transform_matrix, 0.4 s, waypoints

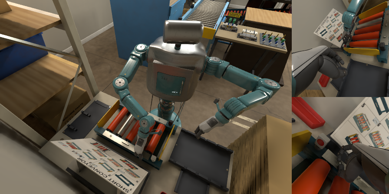R 623 -55 71, 2 0 -100, 99 -17 2, 0, tips 9 38 106, 26 55 107, 7 45 71. L 479 241 247, 0 -1 -100, -71 70 -1, 20, tips 15 -29 125, 21 -64 125, 4 -64 125. Base. Camera 897 58 941, -62 -20 -76, -31 95 1
right matrix: 0.169 0.985 0.017 0.623 0.986 -0.169 -0.002 -0.055 0.001 0.017 -1.000 0.071; gripper: 0.000; thumb: 0.009 0.038 0.106; index: 0.026 0.055 0.107; middle: 0.007 0.045 0.071
left matrix: -0.705 -0.709 0.003 0.479 -0.709 0.705 -0.008 0.241 0.004 -0.007 -1.000 0.247; gripper: 0.020; thumb: 0.015 -0.029 0.125; index: 0.021 -0.064 0.125; middle: 0.004 -0.064 0.125
base: 0.000 0.000 0.000

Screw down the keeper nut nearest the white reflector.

right matrix: 0.178 0.984 0.008 0.623 0.984 -0.178 0.001 -0.055 0.002 0.008 -1.000 0.071; thumb: 0.017 0.039 0.104; index: 0.020 0.053 0.106
left matrix: -0.705 -0.709 0.002 0.479 -0.709 0.705 -0.008 0.241 0.004 -0.007 -1.000 0.247; gripper: 0.021; thumb: 0.015 -0.029 0.124
base: 0.000 0.001 0.001
